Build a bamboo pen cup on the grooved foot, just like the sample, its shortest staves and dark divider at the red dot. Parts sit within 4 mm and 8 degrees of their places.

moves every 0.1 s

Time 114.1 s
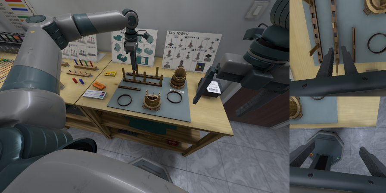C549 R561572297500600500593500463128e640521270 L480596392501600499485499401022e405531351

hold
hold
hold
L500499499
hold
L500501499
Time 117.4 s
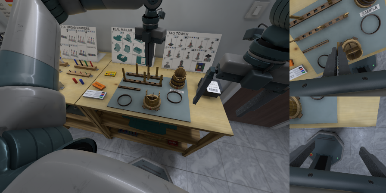C549 R561572297500600500593500463128e640521271 L505574366500600501592501461004e422507348

L539499454499438500500e537472493
L538499455499440499500e538472491
L529499466500453499500
L518501478500470499500
L507509489
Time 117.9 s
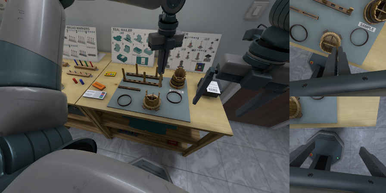C549 R561572297500600500593500463128e640521271 L519575351500600501594500533004e435497345

L501521495
L498542497500498500500
L497557497
L497558496e507526514
L497546496e506520510
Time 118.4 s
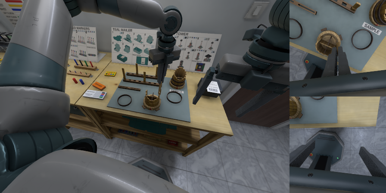C549 R561572297500600500593500463128e640521271 L519591349499600500593500538004e437503349

L498526497
hold
L500502499
hold
hold
hold
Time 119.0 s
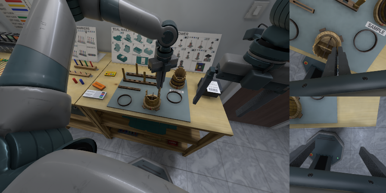C549 R561572297500600500593500463128e640521271 L519598348500600501593500538004e437506350

L499499499
L497500498
L496501497
L496503497
L497504498
L499504499
